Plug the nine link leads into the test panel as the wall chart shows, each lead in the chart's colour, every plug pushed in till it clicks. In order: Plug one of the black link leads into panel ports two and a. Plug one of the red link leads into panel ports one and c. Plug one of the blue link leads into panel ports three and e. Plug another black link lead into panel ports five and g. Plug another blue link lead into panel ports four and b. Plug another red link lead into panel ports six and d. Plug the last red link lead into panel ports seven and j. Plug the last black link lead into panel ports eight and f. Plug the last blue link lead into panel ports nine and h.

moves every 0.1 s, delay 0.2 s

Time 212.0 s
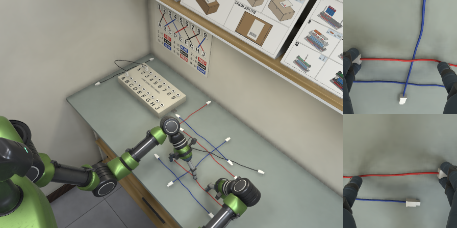C549 R552799389494600507568509427123t500430645i512570647m488570647e505768318 L516799430506600494568492427123t500570646i512430646m488430646e434768396

R500487500i500498500 L500490499i500504501
L500491499
Rm500499500 Lm500501500
Li500501500
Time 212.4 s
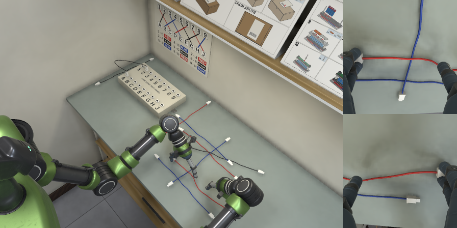C549 R552796389491599509567513427121t500430645i512568648m488568648e506768317 L516797430508599491568488428120t500570646i512433647m488433648e434769397

R499499500i500500499m500500499 Li500499500m500499499
Ri500501499 Lm500498499
Rm500501499 Lm500498499
Lm500498499
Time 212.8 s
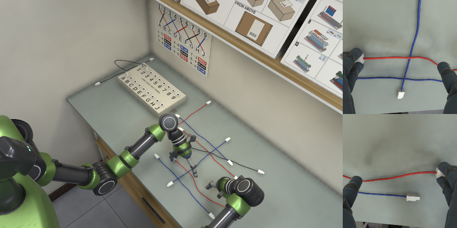C549 R552795389491599510567513427120t500430645i512567647m488567647e506768317 L516796430509599490568487428120t500570646i512433647m488433648e433768397

Ri500501499m500501499 Li500499499m500498499
R499497499m500501499 L499497499m500498499
R499491499i500501500 L499491499m500498499
R499484500i500501500m500501500 L500484499
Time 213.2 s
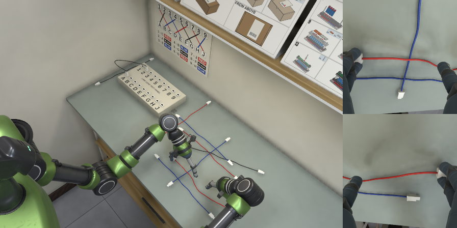C549 R552795389491599510567513427121t500430645i512568646m488568646e506768318 L516796430509599490568486428121t500570646i512432647m488432647e433768397

R498478502m500501500 L501478498
R497479502i500501500 L501479497
R497485502 L501485497
Ri500500501m500500501
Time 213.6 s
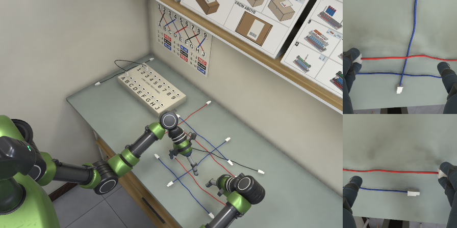C549 R552790390491599510567513427122t500430645i512569646m488569646e507767318 L516791429509599490568486428122t500570646i512431646m488431646e434768398

hold
hold
hold
R500489501503505497500 L500489501502496496500
